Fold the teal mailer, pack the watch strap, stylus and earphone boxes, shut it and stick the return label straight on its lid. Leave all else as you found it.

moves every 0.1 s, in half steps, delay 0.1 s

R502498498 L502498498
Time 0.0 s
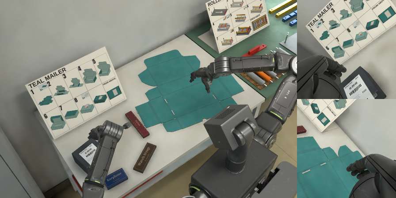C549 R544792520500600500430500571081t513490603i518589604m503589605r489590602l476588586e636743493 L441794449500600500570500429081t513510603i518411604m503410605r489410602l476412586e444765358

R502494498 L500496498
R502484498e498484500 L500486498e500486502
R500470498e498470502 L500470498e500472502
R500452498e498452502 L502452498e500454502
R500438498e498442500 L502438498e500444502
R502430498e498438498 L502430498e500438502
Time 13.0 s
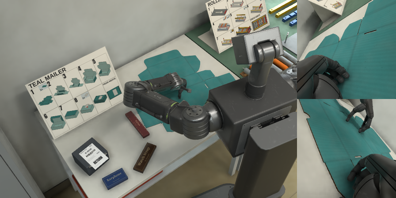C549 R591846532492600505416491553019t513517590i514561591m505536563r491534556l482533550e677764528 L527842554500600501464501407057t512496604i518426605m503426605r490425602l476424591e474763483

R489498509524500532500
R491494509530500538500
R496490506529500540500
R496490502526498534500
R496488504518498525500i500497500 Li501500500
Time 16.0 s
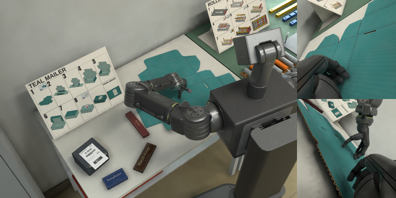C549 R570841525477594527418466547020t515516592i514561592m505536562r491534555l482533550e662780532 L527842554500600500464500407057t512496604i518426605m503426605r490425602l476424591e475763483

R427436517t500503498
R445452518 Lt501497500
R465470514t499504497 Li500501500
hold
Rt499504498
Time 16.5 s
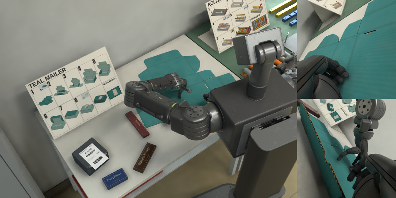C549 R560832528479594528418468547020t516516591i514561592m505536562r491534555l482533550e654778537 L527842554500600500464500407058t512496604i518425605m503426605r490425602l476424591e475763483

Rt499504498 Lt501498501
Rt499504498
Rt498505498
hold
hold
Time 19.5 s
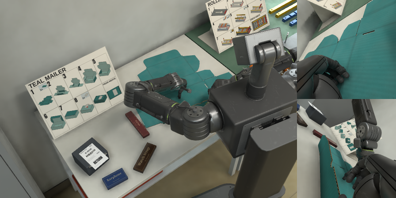C549 R569824531463593503407463504012t514521591i515556592m505536563r491534555l482533550e673755534 L527842554500600500463500407056t511496604i518427605m503427604r490425602l476424591e475763483

R618496510496498494500i500495500
R612498509i501495500
R586506504498504498500i501495500
R556514496498510500500i501495500
R535520492498514502500i500495499
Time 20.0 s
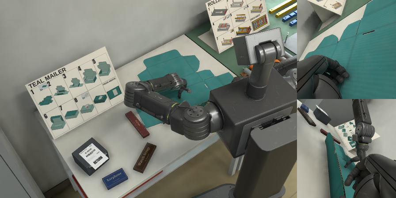C549 R589823533465594502406465504011t514519590i515549592m505536562r491534555l482533550e685747524 L527842554500600500463500407056t511496604i518427605m503427604r490425602l476424591e475763483

R523524491500516502500i500495499
R521524491500516502500t501507499i501494497m500500499
R516528495500514500500t500504500i500497500m499500500
R512530497500514500500t500504500m500501500
R506532500500512500500t500503500m500500501
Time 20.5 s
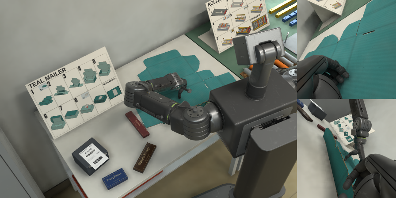C549 R594827531464593505408464513003t514523590i516542590m505536562r491534555l482533550e691753515 L527842554500600500463500407056t511496604i518427605m503427604r490425602l476424591e475763483

R504534500502512500500t500504500
R502532502502512500500t500504500
R498542502502514502500t500505501
R492558503500516502500t500506500
R492560503500516502500t500505500
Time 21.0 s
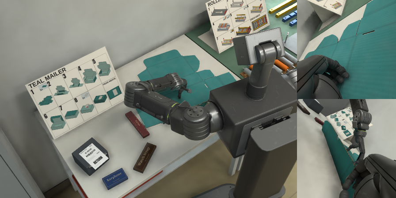C549 R595834531464593508409463519000t514528590i516542592m505536563r491534555l482533550e692761511 L527842554500600500463500407056t511496604i518427605m503427604r490425602l476424591e475763483

R492544503t500505500
Rt500505500
Rt501506496i501494496m500500499
Rt503514490i504486489m500500497r500501498l501500498
Rt504521482i505480481r500500497
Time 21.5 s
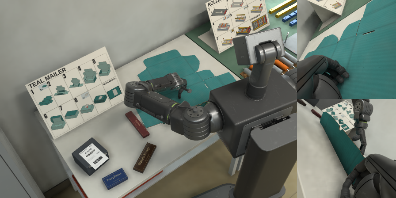C549 R594841531464593511411462526000t514534590i516542591m505536562r491534555l482533549e691770507 L527842554500600500463500407056t511496604i518427605m503427604r490425602l476424591e475763483

Rt505523482i506479481m500500497
Rm500500497r500500498l501500498
Ri505480481r500500498
R496500504t504519486i504484486m500500497r500500498l500500498
Rt504518487i504485487r500500498l500500498
Ri504484486m500500498r500501498
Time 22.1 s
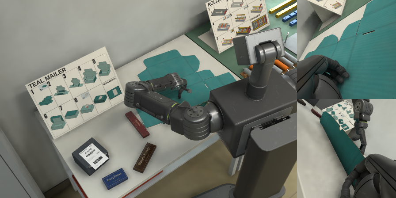C549 R594841532464593511411462526000t514535591i516541591m505537556r492534550l482533545e691770507 L527842554500600500463500407056t511496604i518427605m503427604r490425602l476424591e475763483

Rt504519486m500501498l500501499
hold
Ri504483485r500501499
Rl500501499
hold
hold
Ri504484486
hold
hold
Ri504483485
hold
hold
Ri504484486
hold
hold
Ri504483485
hold
hold
Ri504484486
hold
hold
Ri504483485
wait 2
Ri504484486
hold
R495500508
R488498525i504483485
R481496543
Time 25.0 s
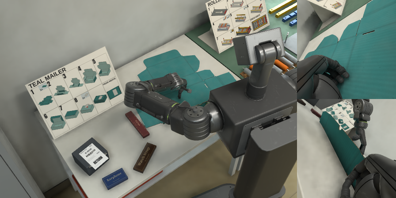C549 R594841532464593511411462526000t514535591i516541591m505537554r492535548l482535544e691770507 L527842554500600500463500407056t511496604i518427605m503427604r490425602l476424591e475763483

R476496555
R472494560500494500500i504484486
R470490562500482500500
R468486564500470500500
R468484558500466500500i504483485e449460581
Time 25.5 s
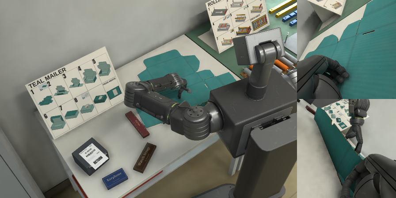C549 R589840542463592509410462521000t514535591i516541591m505537554r492535548l482535544e684767519 L527842554500600500463500407056t511496604i518427605m503427605r490425602l476424591e475763483

R469486550500466498500e451466569
R469486540500468498500i504484486
R468488532500470498500
R464490526500472498500
R458492521500472498500
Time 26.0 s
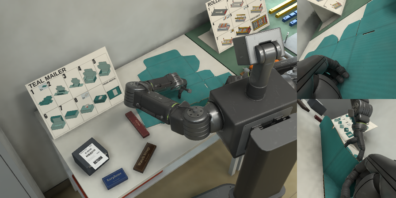C549 R584838550462592502408462503000t514535591i516541591m505537554r492535548l482535544e677763529 L527842554500600500463500407056t511496604i518427605m503427605r490425602l476424591e475763483

R455492517500472498500
R455494513500472498500
R455496507500470498500
R456498501500472500500
R454498499500472500500
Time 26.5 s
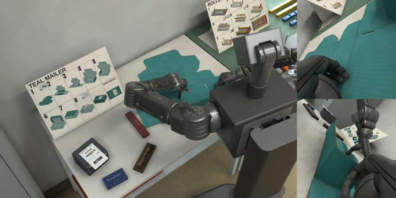C549 R576837553463593494408463485000t514535591i516541591m505537554r492535548l482535544e668762536 L527842554500600500463500407056t511496604i518427605m503427605r490425602l476424591e475763483

R454500495500472500500
R449502487500466500500
R441506476500460498500
R440510464500454498500
R445514456500454498500
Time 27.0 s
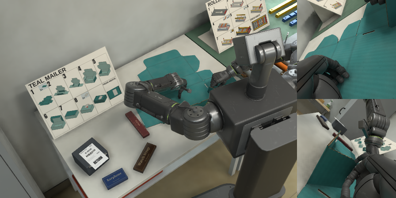C549 R567837551465593487414462466000t514535591i516541591m505537554r492535548l482535544e656764542 L527842554500600500463500407056t511496604i518427605m503427605r490425602l476424591e475763483

R457514451500456500500
R467516450500460500500
R477516450500462500500
R485516455500466500500
R492512467500474500500
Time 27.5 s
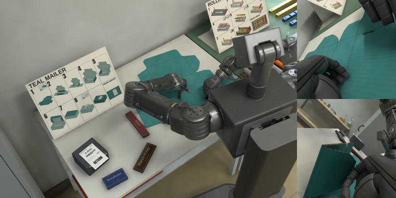C549 R559839542470593477427463443000t514535591i516541591m505537554r492535548l482535544e644766545 L527842554500600500463500407056t511496604i518427605m503427605r490425602l476424591e475763483

R497506484500486500500
R509490519500506500500
R523472550500524500500
R550458565500538500500
R576452563500544500500
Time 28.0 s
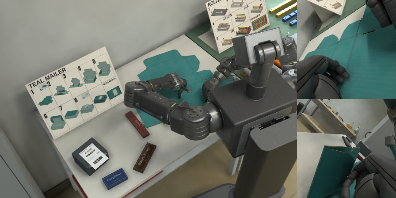C549 R559839541472593475431462438000t514535591i516541591m505537554r492535548l482535544e642766546 L527842554500600500463500407056t511496604i518427605m503427604r490425602l476424591e475763483

R593460542500546500500
R598472527500546500500
R580488535500544494500t503513491i503490491m500500501r500500501l500500501
R554498560501542488500t501499498i500505498m500499503r500500503l501498502
R524504590501542482500t500486500i498518500m500499507r500498504l500499504
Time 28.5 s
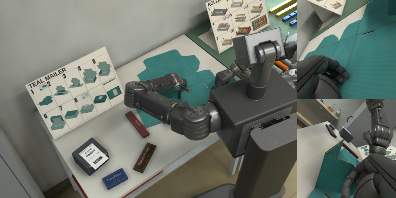C549 R577832551466593486414464464000t514535590i516542591m506537555r492535549l482535544e664759539 L527842554500600500463500407056t511496604i518427605m503427605r490425602l476424591e475763483

R503508608503540480500t500483502i498518501r500499506l500499503
R484512617503538478500
R472512622505538480500t499493500m500500502l500500501
R460516622503536480500l500500501
R452516623505534482500l500500501
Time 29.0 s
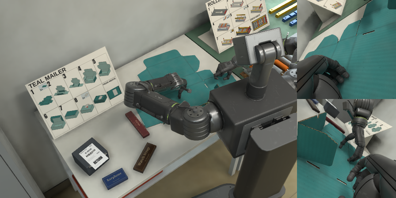C549 R577834569475597494404474485017t514518591i514560592m505536561r492534555l482533548e659757542 L527842554500600500463500407056t511496604i518427605m503427604r490425602l476424591e475763483

R446518621505530482500l500500501
R442518614505528484500l501500502
R454512585505520488500
R470506552
hold
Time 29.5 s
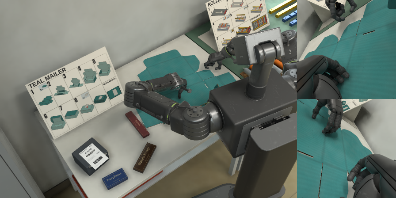C549 R569837592485599499401485504018t513518590i514561592m505536562r492534555l482533550e641759548 L527842554500600500463500407056t511496604i518427605m503427604r490425602l476424591e475763483

hold
hold
hold
R496530500502502494500
R496556498505502488500
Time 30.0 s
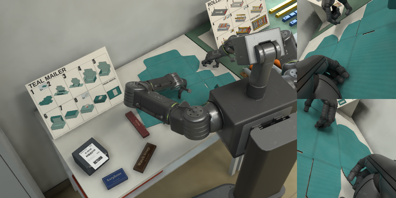C549 R567838595486599501401486506018t513518590i514561592m505536562r492534555l483533550e638759548 L527842554500600500463500407056t511496604i518427605m503427605r490425602l476424591e475763483

R496562498505502486500
R496546498505502492500
R492524497500500502500
R490510495495500514500
R488504493488500525500i499501501
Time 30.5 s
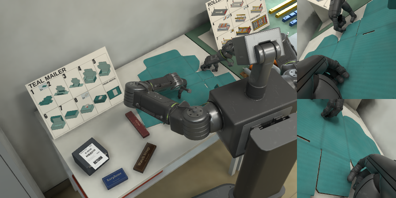C549 R566846594490599503401489507018t513518590i514560591m505536562r492534555l483533550e634764548 L527842554500600500463500407056t511496604i518427605m503427605r490425602l476424591e475763483

R488500495484500537500t501500501
R490496495481500543500
R492494497479500547500t502500501
R490492497483500539500t503501501
R490488495488500529500t503501500i501497500
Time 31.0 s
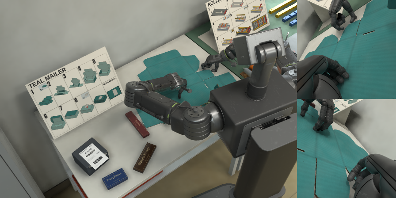C549 R565844594468595493405469509020t511516591i514561592m505536562r492534555l483533550e635771545 L527842554500600501464500407056t511496604i518427605m503427605r490425602l476424591e475763483

R488482493493500518500i501495500
R486476493t502502499i500495500
R483464491t503502499i501495500
R479456491t503504498i500499499
R473454488t503507498i500497498m500500499r500500499l500500499
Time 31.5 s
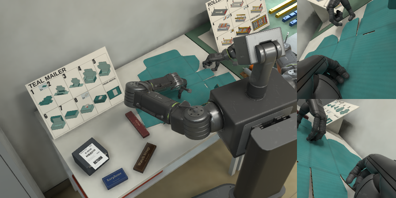C549 R564839593459591489409461511019t510514591i515555592m505536562r492534555l483533550e638772545 L527842554500600501464500407056t511497604i518428605m503428604r490425602l476424591e474763483

R471456488i500498498m500500498r500500498
R486472493500500500500t503505499i500500499m500500499l500500499
R504490502500500498500t503501500i499505501r499500500
R516520507t502499501i499507501m500500502r500500501l500500501
R517542509502500498500t502498501i499506501
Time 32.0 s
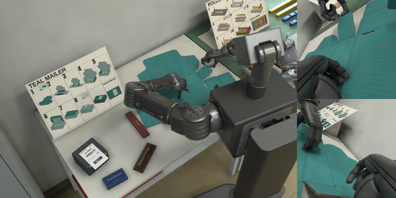C549 R563834593460591489408461510014t513519590i514556591m506536561r492534554l482533549e640769546 L527842554500600500464500407056t511496604i518427605m503427604r490425602l476424591e474763483

R516556507502500498500r500500501
R512562505
R496548498
R479526491500500498500
R469494488502500496500
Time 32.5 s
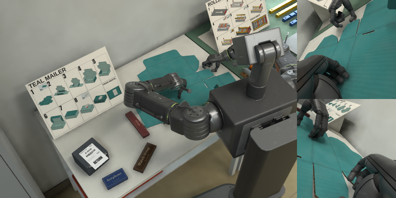C549 R565843594461591490408462510018t514518590i514561591m506536563r492534555l482533550e635775544 L527842554500600500464500407056t511496604i518427605m503427604r490425602l476424591e474763483

R465470484502500494500e509464513
R459452483503500492500
R457444479505500490500
R449446477505500490500
R446454474505500490500
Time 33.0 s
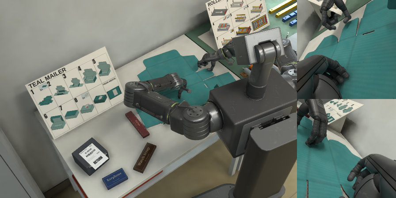C549 R557836590466594492406466509018t514518590i514561591m506536563r492534555l482533550e637767547 L527842554500600500464500407056t511496604i518427605m503427604r490425602l476424591e475763483

R457468481
hold
R488494495500500498500
hold
R498500500
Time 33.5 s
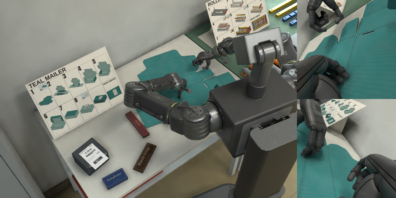C549 R552832588469595493405469509018t514518590i514561591m506536563r492534555l482533550e636762548 L527842554500600500464500407056t511496604i518427605m503427604r490425602l476424591e475763483

hold
R496500498502498498500
R479498489510490497500
R457498477518480493500
R440502470517480491500
R436510470
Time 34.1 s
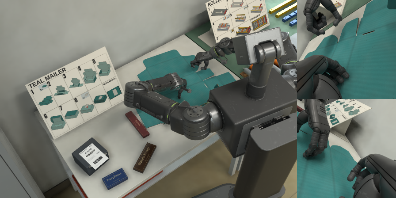C549 R547831585471596498404471500018t514518590i514561591m506536563r492534555l482533550e632761549 L527842554500600500464500407056t511496604i518427605m503427604r490425602l476424591e475763483

R436518472506494498500
R444528474502498504500
R449536477501500510500
R459546481499500512500
R467548486499500510500
